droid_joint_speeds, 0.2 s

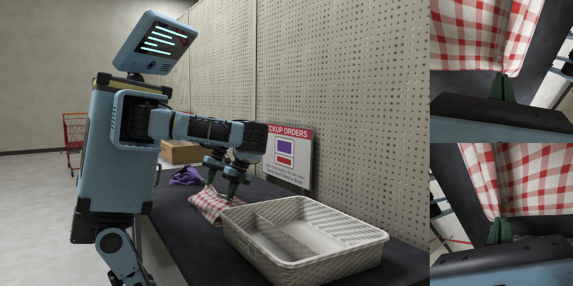R joints 93 30 -103 97 99 -81 -24, 375 -126 899, -35 1 -94, 94 -1 -35, 2. L joints 87 27 -95 95 -85 87 -23, 380 104 901, -35 0 -94, -94 2 35, 2. Torso joints 498. Base. Camera -167 -1201 1319, 40 90 -16, 91 -41 -1

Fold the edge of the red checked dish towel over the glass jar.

[-0.19, -0.19, 0.00, -0.54, 0.07, -0.04, -0.35, 1.00, -0.15, -0.21, -0.03, -0.61, 0.08, 0.04, -0.40, 1.00, 0.000, 0.000, 0.000, 0.00]
